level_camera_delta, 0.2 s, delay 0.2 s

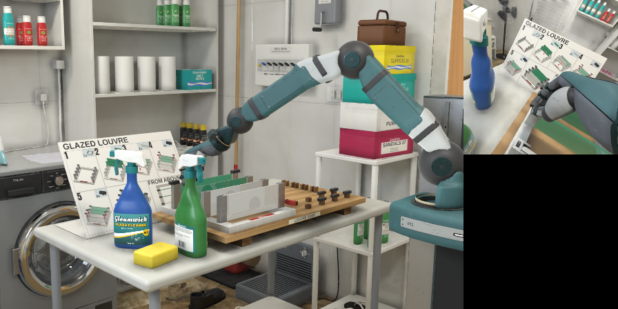R -123 361 1643, -27 94 -21, -72 -5 69, 9, tips 15 36 124, 21 60 125, 4 59 125. Base. Camera 520, 0 17 99, 100 -1 0

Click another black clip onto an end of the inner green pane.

R499503500500500500491t501520492i499487495m501492496 B500500500
